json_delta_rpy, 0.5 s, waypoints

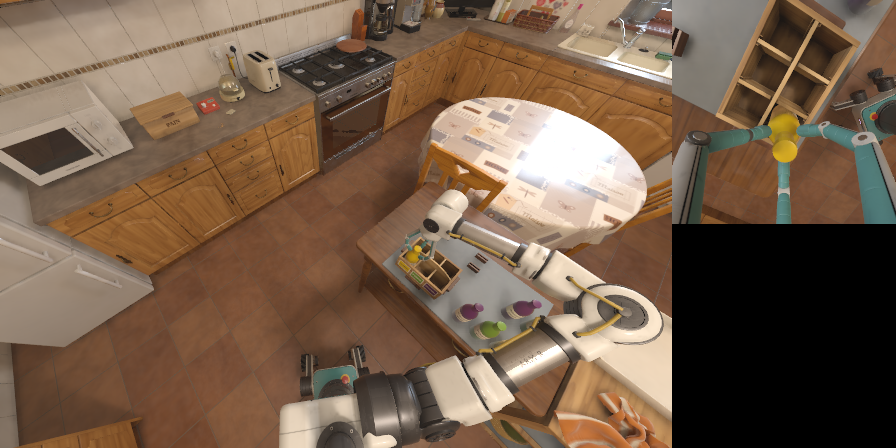R 496 -390 165, 0 3 -100, -55 83 2, 38, tips 0 -25 199, 22 13 199, -23 13 200. Base. Camera 140 -18 980, 54 -6 -84, -13 -99 0

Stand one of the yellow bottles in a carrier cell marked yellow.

{"arm": {"position": {"x": 0.2, "y": 1.9, "z": 3.6}, "rotation": {"roll": -1.5, "pitch": -0.2, "yaw": 0.5}, "grip": 0.15, "thumb": {"thumb_x": 0.0, "thumb_y": 7.8, "thumb_z": 0.7}, "index": {"index_x": -7.0, "index_y": -4.0, "index_z": 0.0}, "middle": {"middle_x": 7.6, "middle_y": -4.0, "middle_z": 0.0}}, "base": {"forward": 0.1, "left": -0.1, "turn_left": 0.0}}
